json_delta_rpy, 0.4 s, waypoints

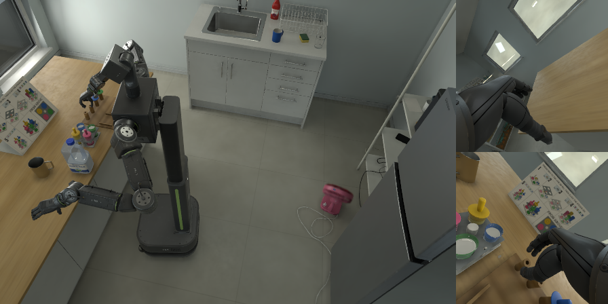R 485 -375 161, 2 2 -100, 99 11 2, 29, tips 12 18 105, 20 60 105, 5 60 105, -9 34 55, -18 33 50. L 384 478 319, 32 8 -94, -91 -24 -34, 81, tips 12 8 104, 18 -87 105, 3 -88 106, -10 -88 102, -24 -87 86. Base. Camera -336 1173 1611, -4 -64 -77, -100 0 5

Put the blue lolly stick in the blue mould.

{"right": {"position": {"x": 20.6, "y": -171.0, "z": -7.7}, "rotation": {"roll": -1.3, "pitch": 0.7, "yaw": -8.0}, "grip": 0.37, "thumb": {"thumb_x": 0.0, "thumb_y": 0.2, "thumb_z": 0.0}, "index": {"index_x": -0.4, "index_y": 0.1, "index_z": 0.1}, "middle": {"middle_x": 0.0, "middle_y": 1.0, "middle_z": 0.0}, "ring": {"ring_x": 0.0, "ring_y": 0.1, "ring_z": 0.0}, "little": {"little_x": 0.3, "little_y": -0.1, "little_z": -0.1}}, "left": {"position": {"x": 0.0, "y": -0.7, "z": 0.2}, "thumb": {"thumb_x": -0.1, "thumb_y": 0.1, "thumb_z": 0.0}, "index": {"index_x": 0.0, "index_y": -1.1, "index_z": 0.0}, "little": {"little_x": -0.2, "little_y": -0.6, "little_z": -0.3}}}
